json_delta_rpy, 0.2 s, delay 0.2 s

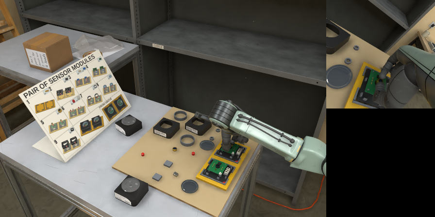R 494 -185 44, 1 -1 -100, -37 -93 1, 3, tips 22 40 128, 25 69 131, 8 54 76, -13 52 67. Base. Camera 416 696 829, 30 -76 -58, -94 -34 -3

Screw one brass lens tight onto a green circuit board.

{"arm": {"rotation": {"roll": 0.0, "pitch": 0.2, "yaw": -0.5}, "grip": 0.00}}
